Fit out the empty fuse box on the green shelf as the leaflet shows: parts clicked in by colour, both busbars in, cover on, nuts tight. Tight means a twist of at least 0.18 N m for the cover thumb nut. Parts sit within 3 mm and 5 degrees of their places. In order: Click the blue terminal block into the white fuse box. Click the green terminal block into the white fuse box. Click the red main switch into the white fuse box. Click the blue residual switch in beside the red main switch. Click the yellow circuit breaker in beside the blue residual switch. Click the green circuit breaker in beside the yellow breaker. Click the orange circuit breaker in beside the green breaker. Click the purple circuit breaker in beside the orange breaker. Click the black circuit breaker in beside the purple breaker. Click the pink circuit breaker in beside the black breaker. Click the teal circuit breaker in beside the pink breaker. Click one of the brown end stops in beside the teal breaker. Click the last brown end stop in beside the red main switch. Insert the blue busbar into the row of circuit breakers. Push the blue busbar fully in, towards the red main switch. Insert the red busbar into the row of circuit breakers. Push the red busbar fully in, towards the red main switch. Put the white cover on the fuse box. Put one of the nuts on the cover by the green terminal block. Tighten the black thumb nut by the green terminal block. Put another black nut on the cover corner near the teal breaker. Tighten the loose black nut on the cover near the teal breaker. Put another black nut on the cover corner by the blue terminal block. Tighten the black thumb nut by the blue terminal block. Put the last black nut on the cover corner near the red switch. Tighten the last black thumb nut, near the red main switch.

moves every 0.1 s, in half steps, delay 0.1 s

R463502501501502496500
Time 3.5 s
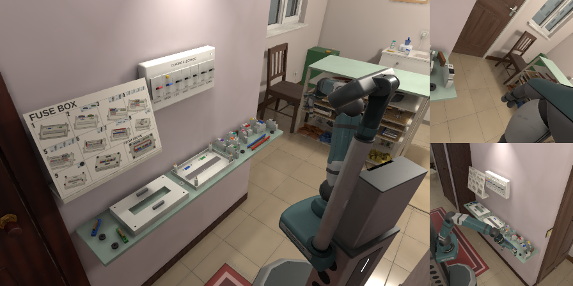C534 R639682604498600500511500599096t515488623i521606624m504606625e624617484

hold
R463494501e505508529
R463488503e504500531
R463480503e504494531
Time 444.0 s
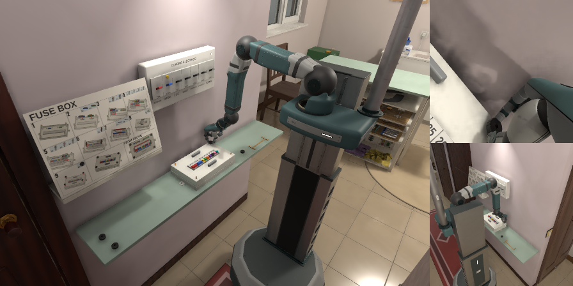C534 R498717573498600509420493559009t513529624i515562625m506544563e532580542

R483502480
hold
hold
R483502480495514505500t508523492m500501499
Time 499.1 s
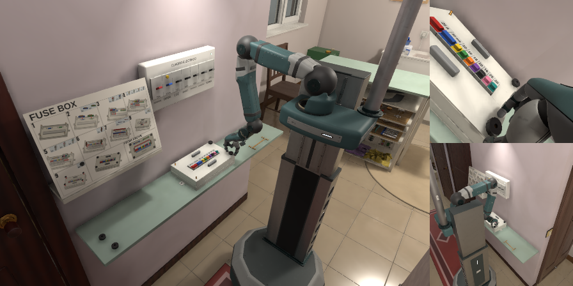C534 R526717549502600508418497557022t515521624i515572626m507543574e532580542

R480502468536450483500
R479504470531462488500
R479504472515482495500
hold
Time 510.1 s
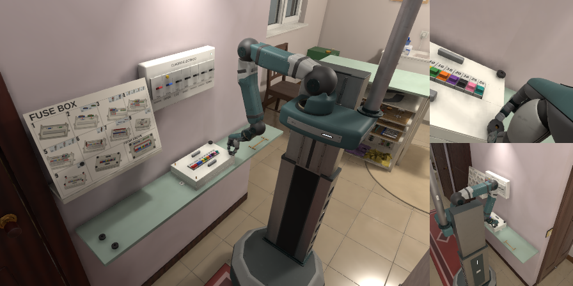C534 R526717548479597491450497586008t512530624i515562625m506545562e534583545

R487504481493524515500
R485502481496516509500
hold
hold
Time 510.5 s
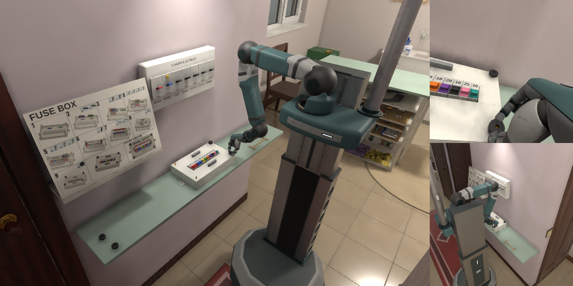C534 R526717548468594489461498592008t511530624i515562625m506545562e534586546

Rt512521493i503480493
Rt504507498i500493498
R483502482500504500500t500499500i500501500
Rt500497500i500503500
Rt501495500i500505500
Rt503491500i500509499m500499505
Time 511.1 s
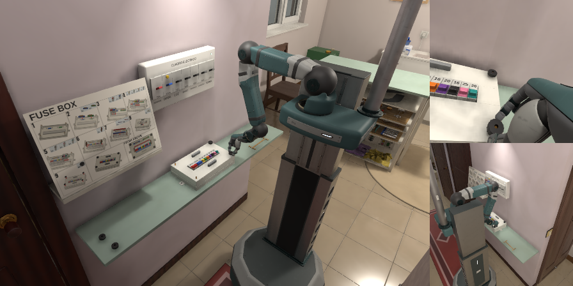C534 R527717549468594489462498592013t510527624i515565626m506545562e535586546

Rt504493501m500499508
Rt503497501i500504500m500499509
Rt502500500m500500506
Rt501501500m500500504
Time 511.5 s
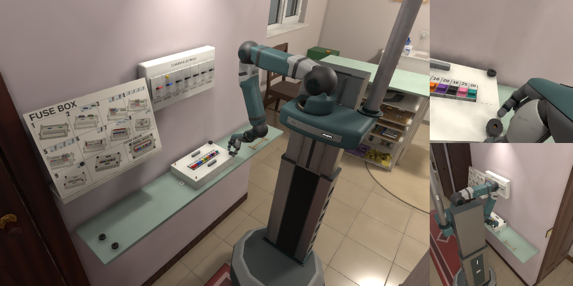C534 R527717549468594489462498593023t514520625i515573625m506543571e535586546

R478502477503498496500
R474502477509480483500
R472502476516462470500m500500501
R470500474521452467500
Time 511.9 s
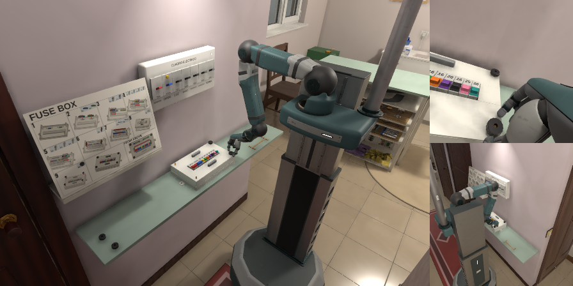C534 R527717549476597490453497588022t515521624i515573625m506543573e535585546

R473500472525452468500
R473500472526452472500
R473500472527452475500
R475502471529450477500
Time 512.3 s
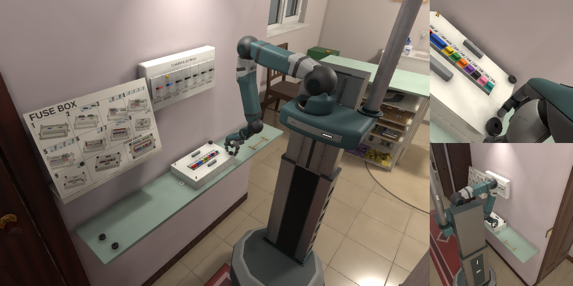C534 R527717549499600503424497565022t515521624i515573625m506543574e533581543

R477502469532452480500
R478504467534452482500
R478504467536454484500
R479504470524472490500
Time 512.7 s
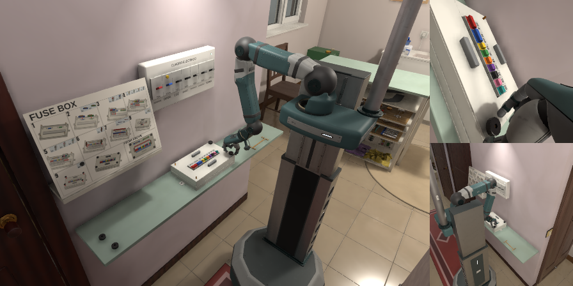C534 R526717548507596527406498533022t515521624i515573625m506543574e530581541

hold
R480502476502500498500
hold
hold
Rt500505500i499495500
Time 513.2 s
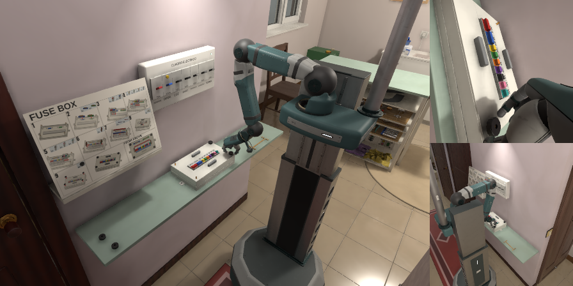C534 R526717548507594534403498524022t515521624i515573625m506543574e529583539

hold
Rt500505500i500495500
Rt500505500i500494500
Rt500504500i500494500
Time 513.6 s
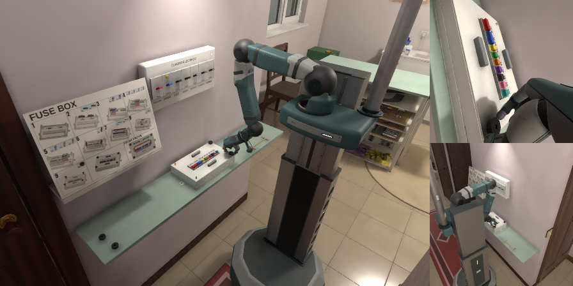C534 R526717548507594534403498524014t515526624i515568626m506543574e529583539

Rt500499500i500494500
Rt500499500
Rt501512497i502490497m500500499
Rt502522493i503480492m500500497
R483502474t502519495i503484494
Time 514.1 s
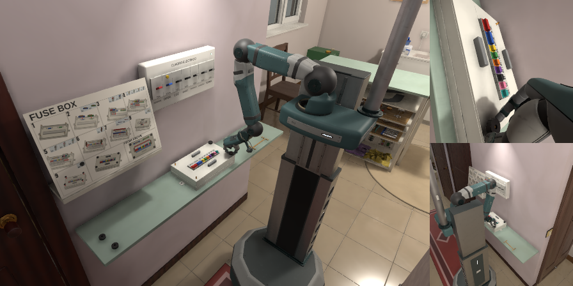C534 R526717548507594534403498524010t515528624i515562626m506543574e529583539

Rt502513497i502488496m500500497
Rt502514496i502487495m500500497
Rt502516496i502485495m500500497
Rm500500497
R480500476500504500500m500500497
R480500478494512501500m500500497
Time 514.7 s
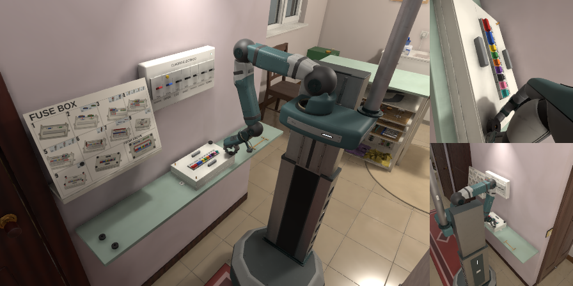C534 R526717548507594534403498524009t514529624i515562625m507544568e529583539

R481500480487520504500
R481500480482528507500t503516495m500500497
R481500480478532508500t504519494i503482494
R481500482478534508500t506521493i504480492m500501498
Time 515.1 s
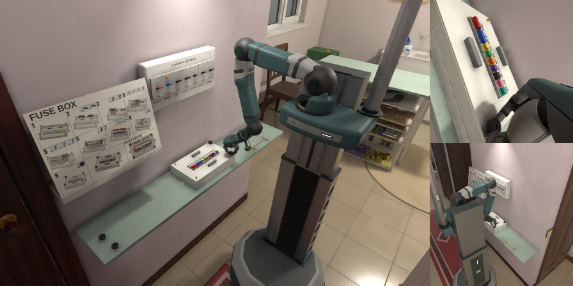C534 R526717548507597524407498536010t513529624i515563625m507544565e530581540

R483500482480534510500t507524492i504477491
R483500480484534511500t509527490i504475489
R483500480486530510500t510528490i504474489
R482500478493518507500t511528489
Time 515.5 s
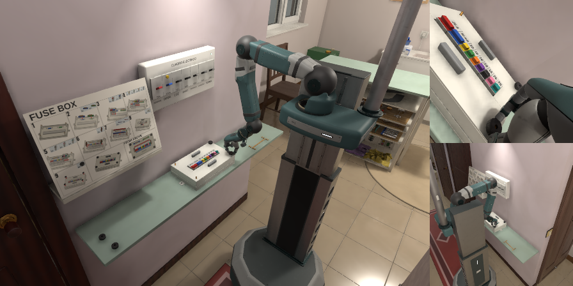C534 R526717549503600508418498557009t510529624i515562625m507545563e532580542

R482500478498508502500
hold
hold
R482502478495512503500t513527490
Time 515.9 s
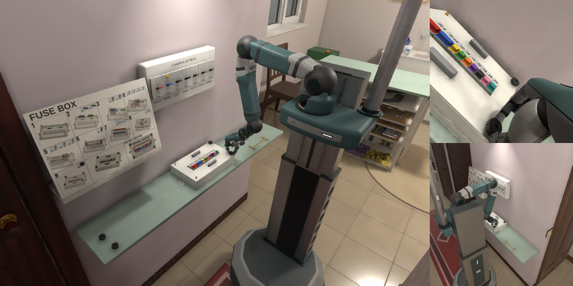C534 R526717549500600503423498563008t509530624i515561625m507545563e533580543

R482502478490524510500
R484500479487530514500
R484502479487530514500t515528489i505475489
R484502479489530514500
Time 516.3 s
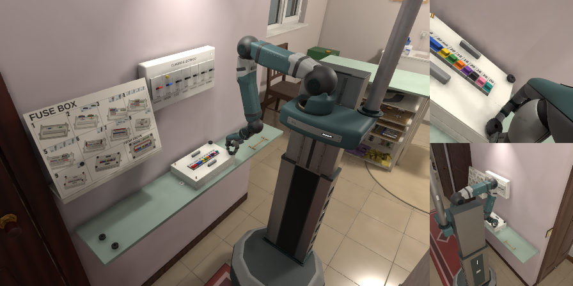C534 R527717549493600497432498573008t509530624i515562625m507545563e533581544

R483502480489530516500t516528489i505476490
R485502481489530516500
R485502481491528515500
R486504479493526517500
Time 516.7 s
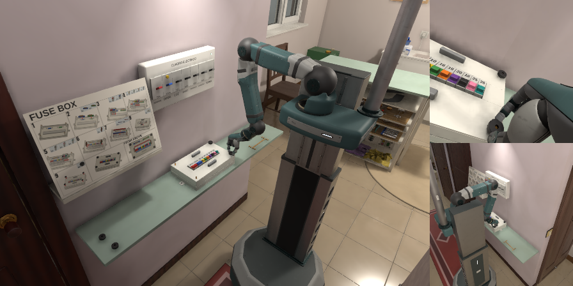C534 R526717549480598491448498586008t512530624i515562625m507545563e534583545

R486504479493524515500
R485504481496516509500
hold
hold
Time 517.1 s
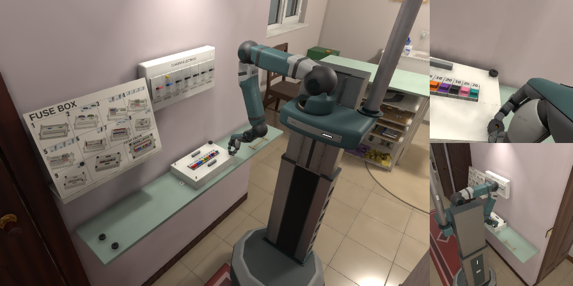C534 R527717549469594489461498592008t511531623i517562625m507545563e535586546

R481502480t512520493i502480492
Rt504507498i500493498
Rt500499500i500501500
Rt500497500i500503500
Rt501495500i500505500
Rt504491501i500509500m500499505
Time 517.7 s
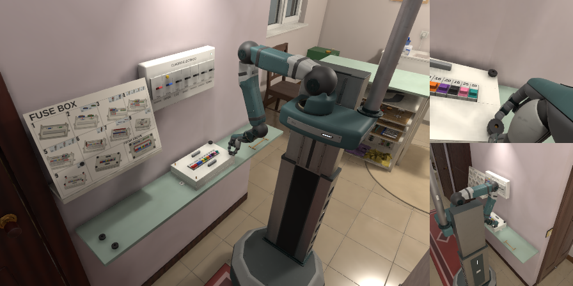C534 R527717549468594489462498592012t510528623i517565626m507545563e535586546

Rt504493501i499508500m500500506
Ri499504500m500500506
Rt502499500i499500500m499500506
Rm499499505
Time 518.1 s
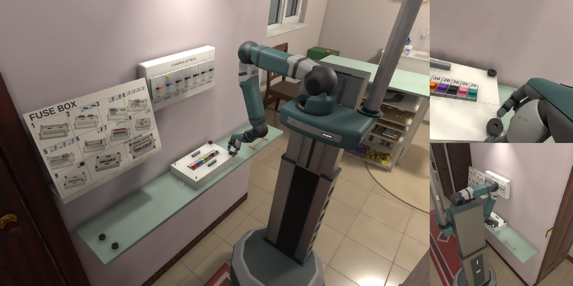C534 R527717549468594489462498592023t514521624i516573626m507544569e535587546

R476498477
R469480470502496498500m500500502
R455460457503488496500
R431464438507474495500
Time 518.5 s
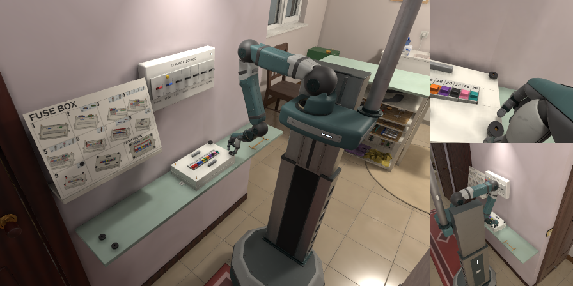C534 R526714548469594489459497591022t515521624i516573626m506543574e534585546

R410480417509462494500
R398490407510458492500
R396494405510458492500
R401496403511458494500
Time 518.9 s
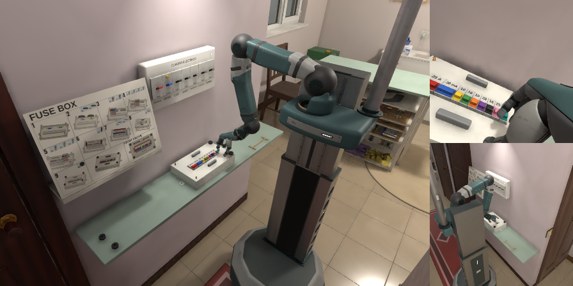C534 R511709537477596487436495577022t515521624i516572626m506543574e526577533

R401498401511460494500
R403498400511462494500
R403500400511462496500
R407504403513464496500
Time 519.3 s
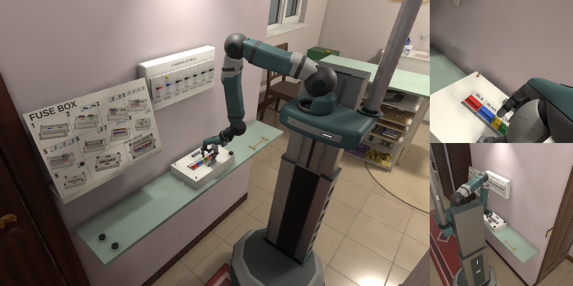C534 R494708523485598488416493554022t515521624i516572626m506543574e518573518

R407506403513466496500
R408510405513468496500
R410516405513468498500
R414524408512470500500
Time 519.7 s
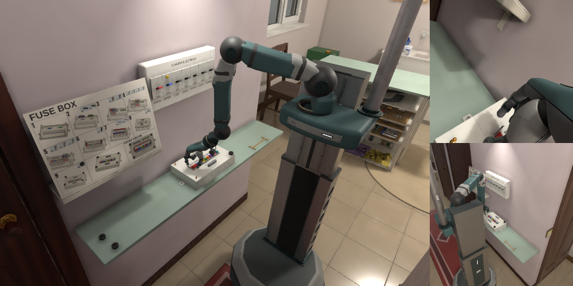C534 R476710509490599493405492529022t515521624i516572626m506543574e514574504

R415528410512472500500
R421532415512474500500
R432530422512478500500
R458520443508486502500
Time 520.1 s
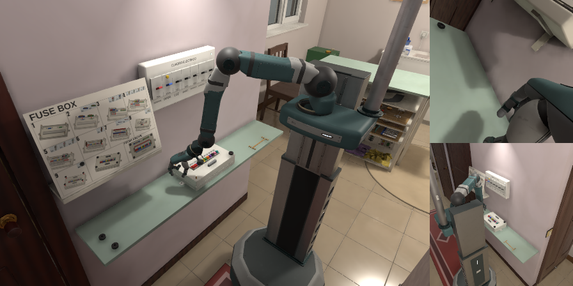C534 R459715496491600500401491508022t515521624i516572626m506543574e511581494

hold
R496504477
hold
hold
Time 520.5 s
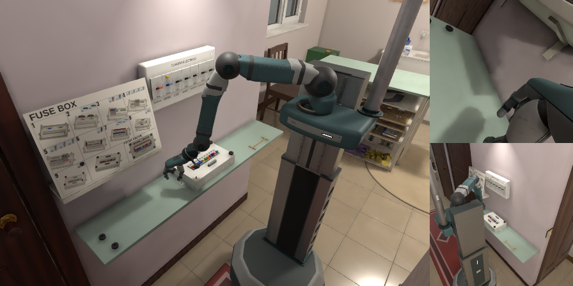C534 R456717493490599501401490503022t515521624i516572626m506543574e510584491

B505500500
B515500500
B526500500
B537500500
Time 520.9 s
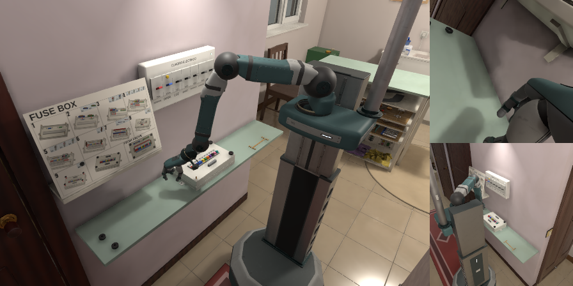C534 R454716491490599501401490503022t515521624i516572626m506543574e509584489

B546500501
B554500501
B560500501
B564500500
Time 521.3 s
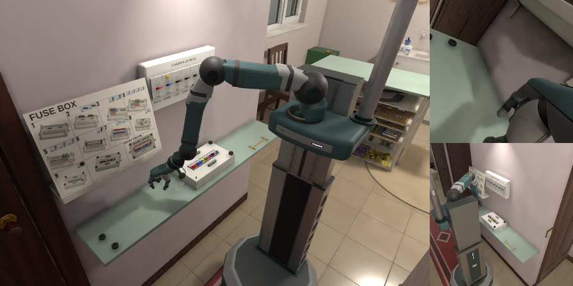C534 R440717475490599501401490503022t515521624i516572626m506543574e496584475

B571500500
B570500500
B569500501
B565500501
